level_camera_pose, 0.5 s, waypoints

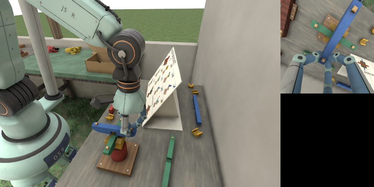R -40 347 305, -4 100 -4, 25 5 97, 10, tips 0 -22 147, 7 6 143, -5 6 143. Base. Camera 527, -1 57 82, 100 3 0
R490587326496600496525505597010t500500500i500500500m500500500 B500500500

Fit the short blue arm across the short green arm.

R490588327494600498525504597000t500527485i498483494m503482493
